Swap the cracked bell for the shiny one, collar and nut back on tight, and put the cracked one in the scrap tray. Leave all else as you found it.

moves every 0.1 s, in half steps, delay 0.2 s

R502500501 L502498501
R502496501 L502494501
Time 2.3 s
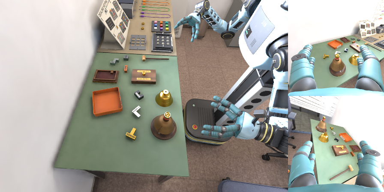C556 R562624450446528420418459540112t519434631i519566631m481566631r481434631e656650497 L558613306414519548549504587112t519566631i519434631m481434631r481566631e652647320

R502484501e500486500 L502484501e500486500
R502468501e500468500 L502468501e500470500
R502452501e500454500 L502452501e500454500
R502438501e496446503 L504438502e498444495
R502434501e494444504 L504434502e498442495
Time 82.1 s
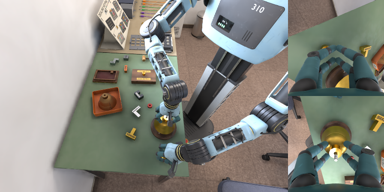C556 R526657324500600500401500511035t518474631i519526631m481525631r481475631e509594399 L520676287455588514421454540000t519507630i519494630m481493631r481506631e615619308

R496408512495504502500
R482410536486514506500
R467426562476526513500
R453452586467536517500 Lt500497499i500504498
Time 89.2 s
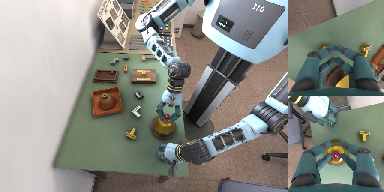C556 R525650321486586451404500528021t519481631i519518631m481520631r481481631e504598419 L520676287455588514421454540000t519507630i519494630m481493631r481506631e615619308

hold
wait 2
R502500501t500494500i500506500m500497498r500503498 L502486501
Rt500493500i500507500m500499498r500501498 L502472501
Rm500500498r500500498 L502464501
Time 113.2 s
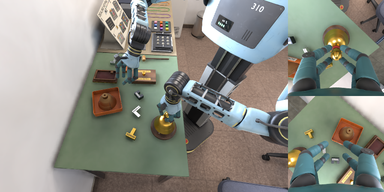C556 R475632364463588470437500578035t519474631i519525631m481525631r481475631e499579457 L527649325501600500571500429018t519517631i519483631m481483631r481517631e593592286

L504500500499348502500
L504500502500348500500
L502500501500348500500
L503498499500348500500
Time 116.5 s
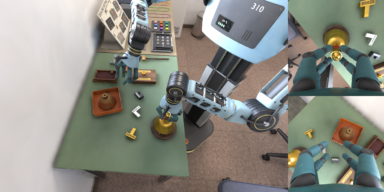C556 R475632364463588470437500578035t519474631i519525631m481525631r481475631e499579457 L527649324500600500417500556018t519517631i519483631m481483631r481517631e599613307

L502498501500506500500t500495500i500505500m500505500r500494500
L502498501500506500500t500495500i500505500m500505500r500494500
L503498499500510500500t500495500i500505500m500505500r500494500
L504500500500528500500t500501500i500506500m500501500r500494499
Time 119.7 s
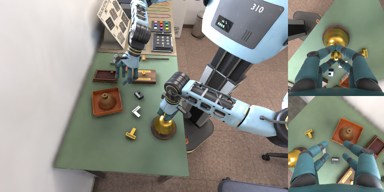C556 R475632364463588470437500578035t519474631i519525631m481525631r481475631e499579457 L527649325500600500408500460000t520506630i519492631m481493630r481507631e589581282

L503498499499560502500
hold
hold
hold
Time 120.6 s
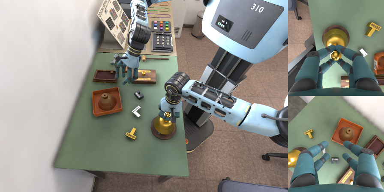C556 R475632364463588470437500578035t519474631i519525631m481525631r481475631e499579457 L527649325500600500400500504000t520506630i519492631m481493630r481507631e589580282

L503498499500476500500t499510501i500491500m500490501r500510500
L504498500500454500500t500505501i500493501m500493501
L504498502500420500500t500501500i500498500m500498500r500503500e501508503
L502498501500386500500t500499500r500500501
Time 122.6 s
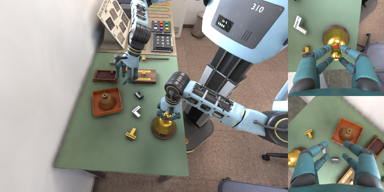C556 R475632364463588470437500578035t519474631i519525631m481525631r481475631e499579457 L527649325500600500600500506017t518517631i519483631m481483631r481516631e594597289

L504500500499348502500e510532525
L503500499499348502500
L503500499499348502500
L503500499500348500500
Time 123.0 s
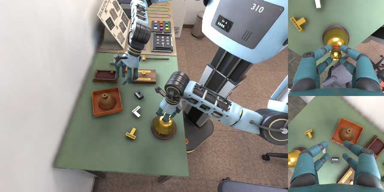C556 R475632364463588470437500578035t519474631i519525631m481525631r481475631e499579457 L527649325500600500561500579017t518517631i519483631m481483631r481516631e596602293

L502500501500348500500
L503500499500348500500e506532541
L504500500498350499500
L504498500498358499500
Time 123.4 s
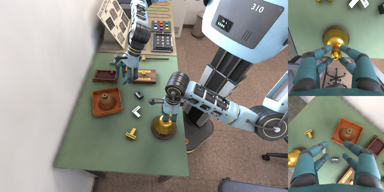C556 R475632364463588470437500578035t519474631i519525631m481525631r481475631e499579457 L526649325500600501471499596017t518517631i519483631m481483631r481516631e598608299

L504500500498396499500
hold
L502500501499476502500
hold
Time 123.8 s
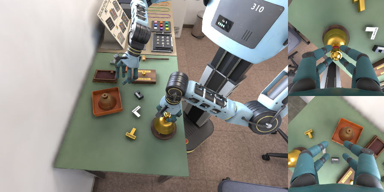C556 R475632364463588470437500578035t519474631i519525631m481525631r481475631e499579457 L527649325500600501421500561017t518517631i519483631m481483631r481516631e599612305

hold
hold
hold
L504498500500502500500t500496500i500504500m500505500r500496500
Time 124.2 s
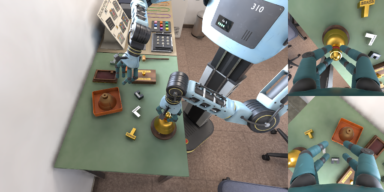C556 R475632364463588470437500578035t519474631i519525631m481525631r481475631e499579457 L527649325500600500417500556017t518517631i519483631m481483631r481516631e599613306

L504498500500504500500
L504498500500506500500t500496500i500504500m500505500r500496500
L504498500500506500500t500496500i500504500m500505500r500496500
L504498500500506500500t500496500i500504500m500505500r500496500
L503498499500510500500t500495500i500504500m500505500r500496500
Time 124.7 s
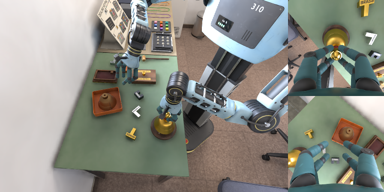C556 R475632364463588470437500578035t519474631i519525631m481525631r481475631e499579457 L527649325500600500419500559007t518512631i519488631m481489631r481512631e599613306

L503498499500528500500t500495500i500505500m500505500r500496500
L503500499500552500500t500494500i500499500m500505500r500501500
L504500500500588500500t500498499i500502499m500502499r500498499e494476466
L504500500500618500500t500495497i500508497m500506497r500493497
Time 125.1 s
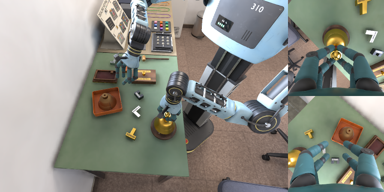C556 R475632364463588470437500578035t519474631i519525631m481525631r481475631e499579457 L527649325500600500427500569003t519509632i519489632m481493632r481510631e599612304

L504500500500638500500t499493496i500513494m500511494r500487495
L502498501500646500500t499492496i500514494m500512494r500487495
L504498502500648500500i500513494r500488495
L504498502502648501500t499493497e489462459
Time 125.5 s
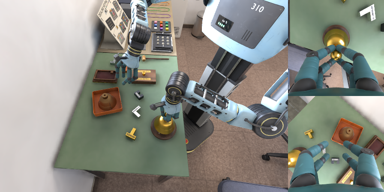C556 R475632364463588470437500578035t519474631i519525631m481525631r481475631e499579457 L527649325500600500489501599000t519506630i519492630m481496630r481506630e597607298

L504498502502650501500
L503496499500650500500
L504496500501650498500
L504498502501650498500
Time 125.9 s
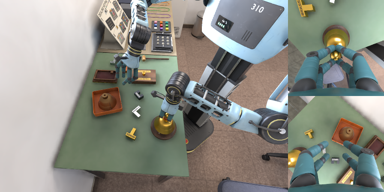C556 R475632364463588470437500578035t519474631i519525631m481525631r481475631e499579457 L527649325499600500567501575000t519505630i519492630m481496630r481505630e596601292

L504498502501650498500
L504498502500650500500
L504498502500650500500
L504496502500650500500e487462480
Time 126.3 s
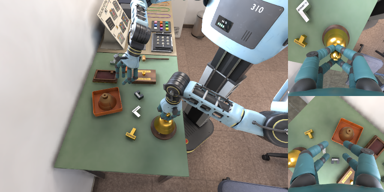C556 R475632364463588470437500578035t519474631i519525631m481525631r481475631e499579457 L527649324500600500600500500000t519505630i519492630m481496630r481505630e594596288

L504496502500650500500
L504498502500650500500
L504498502500650500500
L504498502500650500500
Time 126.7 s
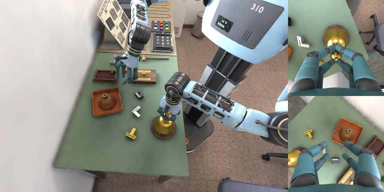C556 R475632364463588470437500578035t519474631i519525631m481525631r481475631e499579457 L527649324500600500567500426000t519505630i519492630m481496630r481505630e593590285

L505496503500650500500
L505498503500650500500
L504498500498650499500
L504496500498652499500
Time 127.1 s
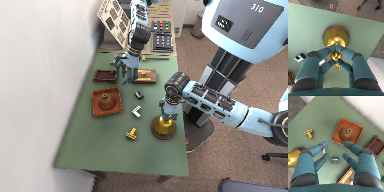C556 R475632364463588470437500578035t519474631i519525631m481525631r481475631e499579457 L527649325500600500490500401000t519505630i519493630m481497630r481505630e591586283

L504498500500652500500e487470494
L504498500500650500500
L504496500500650500500
L504498500499642502500
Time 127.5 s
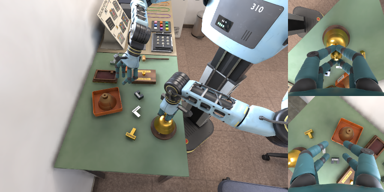C556 R475632364463588470437500578035t519474631i519525631m481525631r481475631e499579457 L527650325500600500413500450000t519505630i519493630m481497630r481506630e590582282

L504498500500604500500
hold
L503496499500524500500
hold
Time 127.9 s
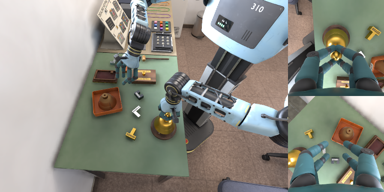C556 R475632364463588470437500578035t519474631i519525631m481525631r481475631e499579457 L527650325500600500400500501000t519505630i519493630m481497630r481506630e589579282

hold
Lt499496498i500507497m500506497r500494497
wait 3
L502496501
hold
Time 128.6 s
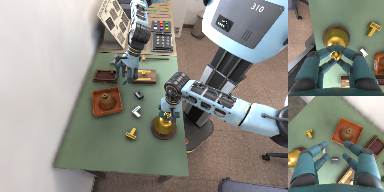C556 R475632364463588470437500578035t519474631i519525631m481525631r481475631e499579457 L527649325500600500400500505000t519505630i519493630m481497630r481506630e589579282

hold
L502496501500498500500t499496499m500506497
L504496502500496500500t499500499i500504498m500502498r500498498
L504496502500494500500t499506501i500496500m500493501r500505501
L502496501499492502500t499510501i500491501m500488501r500510501
L502496501499476502500t499510501i500490501m500487501r500510501
L504496502500456500500t499509501i500491501m500488501r500510501
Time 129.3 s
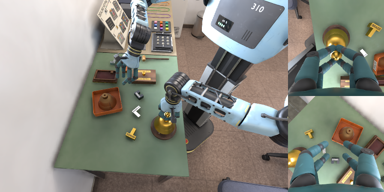C556 R475632364463588470437500578035t519474631i519525631m481525631r481475631e499579457 L527649325500600500400500502004t519510630i519490630m481493630r481509630e589579282

L504498500500420500500t500504500r500505500
L503500499500386500500t500501500i500499500m500498500r500501500
L503500499500364500500t500499500m500501500e507518504
L503500499500354500500i500501500
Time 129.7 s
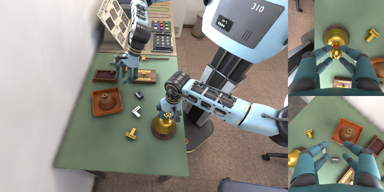C556 R475632364463588470437500578035t519474631i519525631m481525631r481475631e499579457 L527649325500600500404500474020t518518631i519482631m481482631r481518631e589581282

L503498499500350500500
L503500499500348500500
L502500501500348500500
L502500501500348500500
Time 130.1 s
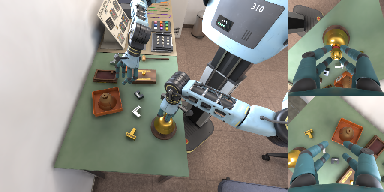C556 R475632364463588470437500578035t519474631i519525631m481525631r481475631e499579457 L527649325500600500453500412018t518517631i519483631m481483631r481517631e591585283

L504500502500348500500e507524508
L503500499500348500500
L503498499499348502500
L503498499500348500500
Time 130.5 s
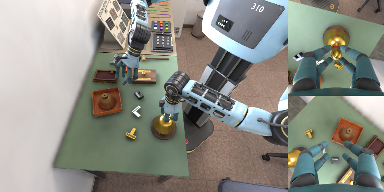C556 R475632364463588470437500578035t519474631i519525631m481525631r481475631e499579457 L527649325500600500545500411018t518517631i519483631m481483631r481517631e592589285

L504498500500348500500
L504500500500348500500
L503500499499350502500
L502500501499350502500e509528518
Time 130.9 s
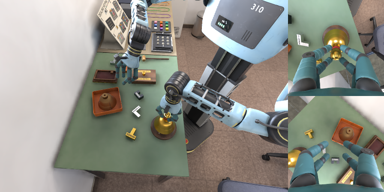C556 R475632364463588470437500578035t519474631i519525631m481525631r481475631e499579457 L527649325501600500597500475018t518517631i519483631m481483631r481517631e593594287

L502500501499348502500
L502500501500348500500
L503500499500348500500
L504500500500348500500
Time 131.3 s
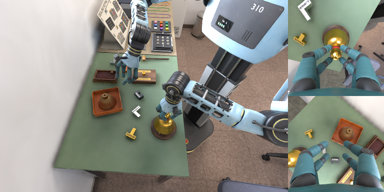C556 R475632364463588470437500578035t519474631i519525631m481525631r481475631e499579457 L527649325500600500588500547018t518517631i519483631m481483631r481517631e595599290

L504500500499348502500
L504500500499348502500e510532534
L504500502500350500500
L503500499500350500500
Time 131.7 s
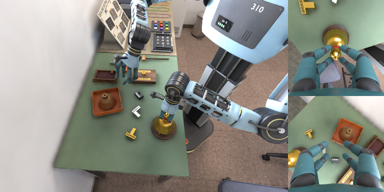C556 R475632364463588470437500578035t519474631i519525631m481525631r481475631e499579457 L527649325500600500523500597018t518517631i519483631m481483631r481517631e597605296

L502500501500350500500
L503500499498356499500e506532543
L504500500498394499500
hold
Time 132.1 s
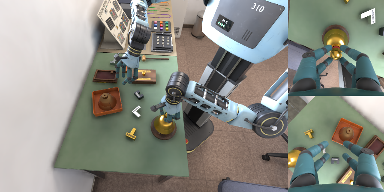C556 R475632364463588470437500578035t519474631i519525631m481525631r481475631e499579457 L527649325500600501443499582018t518517631i519483631m481483631r481517631e598611303

hold
hold
L502498501
hold
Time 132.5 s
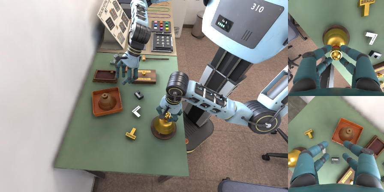C556 R475632364463588470437500578035t519474631i519525631m481525631r481475631e499579457 L527649325500600500418500557018t518517631i519483631m481483631r481517631e599612305

Lt500495500i500506500m500505500r500496500
L502498501500502500500
L503500499500504500500t500494500i500506500r500495500
L503500499500506500500t500494500i500506500m500505500r500495500
L503500499500506500500t500494499i500501499m500505500r500495500
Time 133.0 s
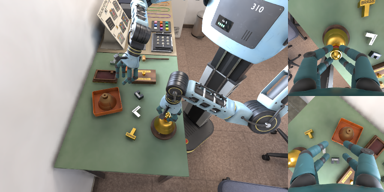C556 R475632364463588470437500578035t519474631i519525631m481525631r481475631e499579457 L527649325500600500418500557010t518513631i519487632m481487631r481514631e598612305

L502500501500506500500t500500499m500505500r500495500
L502500501500518500500m500501500r500495500
L504500500500538500500r500495500
L503498499499570502500t500497500i500504499m500504499r500497499
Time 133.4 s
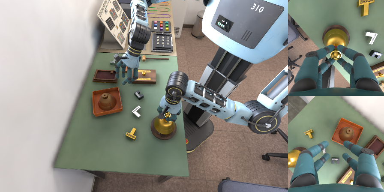C556 R475632364463588470437500578035t519474631i519525631m481525631r481475631e499579457 L527649325500600500420500560006t519510631i519488631m481490631r481509631e598612304

L503498499501602503500t500492497i500512495m500511495r500491495
L503498499502626501500t500488495i500518492m500518491r500484491e492468458
L503498499500640500500t500489494i500519491m500518490r500482490
L503498499500644500500
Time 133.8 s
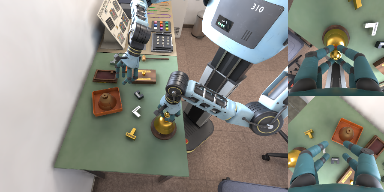C556 R475632364463588470437500578035t519474631i519525631m481525631r481475631e499579457 L527649325500600500459500591000t519507630i519490630m481493630r481506630e598609300

L502496501500646500500m500517491
L502496501500646500500
L502496501500648500500
L502496501500648500500e488460470
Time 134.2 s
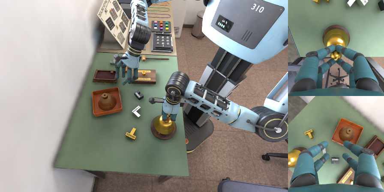C556 R475632364463588470437500578035t519474631i519525631m481525631r481475631e499579457 L527649325500600499528501596000t519505629i519492630m481495630r481506630e596603294

L502496501501648498500
L502496501501646498500
L502496501501646498500
L504496502500646500500
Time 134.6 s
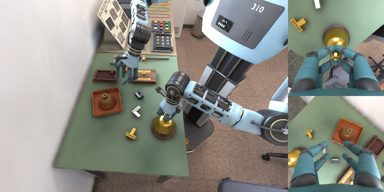C556 R475632364463588470437500578035t519474631i519525631m481525631r481475631e499579457 L527649324500600499590500544000t519505629i519492630m481495630r481506630e595597289

L504496502500648500500
L504496502500648500500
L504496502501648498500
L504496502500648500500e486466484
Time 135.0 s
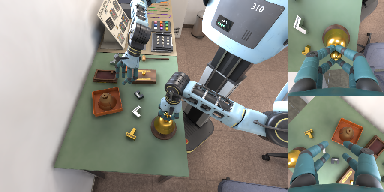C556 R475632364463588470437500578035t519474631i519525631m481525631r481475631e499579457 L527650324500600500594500465000t519505628i519492630m481495630r481506630e593593286

L504496502500646500500
L504496502500646500500
L504494502500646500500
L504494500500648500500
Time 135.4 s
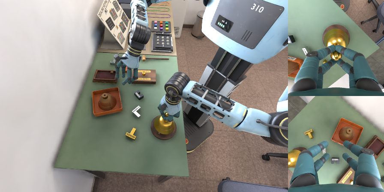C556 R475632364463588470437500578035t519474631i519525631m481525631r481475631e499579457 L526650325500600500528500404000t520504628i519493629m481499628r481505630e592588284

L504494500500648500500
L503494499500648500500
L503494499500648500500
L503494499499638502500e489470495
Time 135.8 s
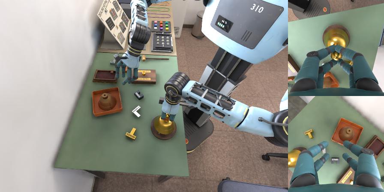C556 R475632364463588470437500578035t519474631i519525631m481525631r481475631e499579457 L527650325500600501449501414000t520502627i519494629m481500628r481508631e590584283

L503494499499620502500
L503494499499600502500t498497499m500509495r500479489
L503494499500584500500
L501494498500568500500i500518491r500476488
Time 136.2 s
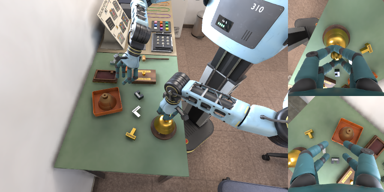C556 R475632364463588470437500578035t519474631i519525631m481525631r481475631e499579457 L527650325500600500406500467000t521499626i519491630m481503626r481511632e589580282

L501496498500556500500
L503498499499540502500i500521490
L502500501500526500500
hold
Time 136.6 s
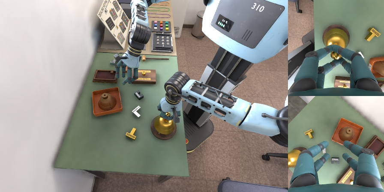C556 R475632364463588470437500578035t519474631i519525631m481525631r481475631e499579457 L527649325500600500400500497000t521497625i519489631m481505625r481513633e588579282

L502502501500506500500
Lt498500501r500474487
hold
Lt498501501m500505497
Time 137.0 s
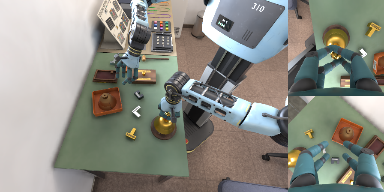C556 R475632364463588470437500578035t519474631i519525631m481525631r481475631e499579457 L527649325500600500400500504000t521496625i519489632m481505625r481513633e588578282

Lt498508503i500512494m500497501r500484492
Lt498522505i500495498m500480505r500502497
Lt499527506i500484499m500468506r500514498
Lt499531507i500483500m500464507r500514499
Lt499536507i500486501m500460507r500512500
L500500500t498521502m500476503
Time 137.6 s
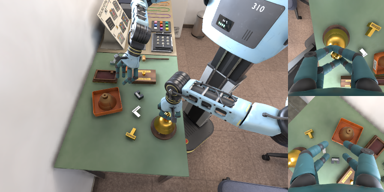C556 R475632364463588470437500578035t519474631i519525631m481525631r481475631e499579457 L527648325499600500400499504009t520507627i519482630m481497625r481519631e588578282

L503478499t499505500m500494500
L505454498499500502500t499496500m500503500
L510426489496496507500t500494500m500505500
L514406476495492515500
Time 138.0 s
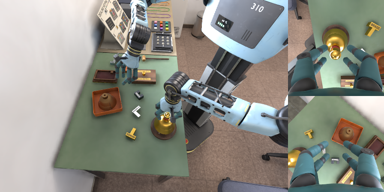C556 R475632364463588470437500578035t519474631i519525631m481525631r481475631e499579457 L526648325500600500400500505045t518533631i519472631m481467631r481528631e588577281

L526406452491482531500m500502500
L535416430489474544500
L541432418489470553500
L543442418492470552500
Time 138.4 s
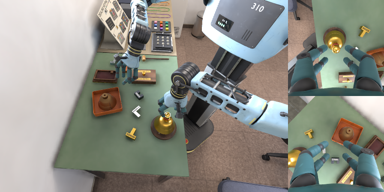C556 R475632364463588470437500578035t519474631i519525631m481525631r481475631e499579457 L528634320489599496401489499040t518529631i519472631m481471631r481528631e598571274

L536456433494476544500
L526468452495482533500
L516482472497488521500
hold
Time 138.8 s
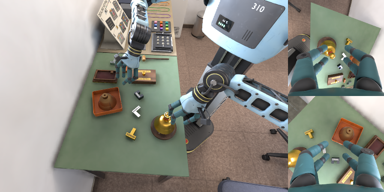C556 R475632364463588470437500578035t519474631i519525631m481525631r481475631e499579457 L534625307463592489409462485040t518529631i519472631m481471631r481528631e616569268

hold
L503498499500500500500
L502498501
hold
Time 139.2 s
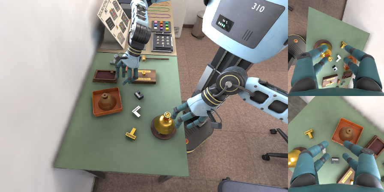C556 R475632364463588470437500578035t519474631i519525631m481525631r481475631e499579457 L535623305458590486412456482040t518529631i519472631m481471631r481528631e619568267

hold
hold
hold
hold
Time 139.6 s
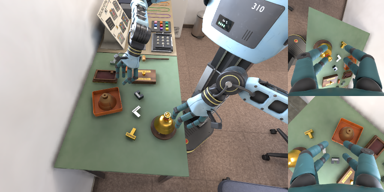C556 R475632364463588470437500578035t519474631i519525631m481525631r481475631e499579457 L535623305458590486412456483040t518529631i519472631m481471631r481528631e619568267

hold
hold
hold
